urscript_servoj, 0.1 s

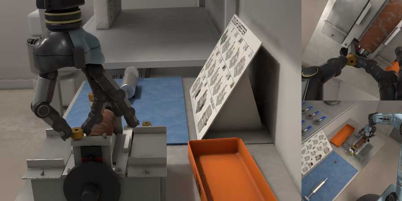R joints 45 39 17 93 -14 49 -58, 664 -389 197, 1 0 -100, 81 58 1, 17, tips 0 -21 175, 30 99 175, 0 19 178, -30 98 175. Torso joints 541. Camera 892 -1083 503, -12 93 -35, 99 11 -4
servoj([0.7845, 0.6862, 0.3007, 1.6275, -0.2448, 0.8611, -1.0110])
rq_move(227)
set_thumb([0.000, -0.021, 0.175])
set_index([0.030, 0.099, 0.175])
set_middle([0.000, 0.019, 0.178])
set_ring([-0.030, 0.098, 0.175])
set_torso([0.541])

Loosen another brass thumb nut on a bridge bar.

servoj([0.8593, 0.7016, 0.4091, 1.6278, -0.3329, 0.8799, -1.3649])
rq_move(251)
set_thumb([0.000, -0.005, 0.168])
set_index([0.030, 0.098, 0.175])
set_middle([0.000, -0.009, 0.164])
set_ring([-0.030, 0.099, 0.175])
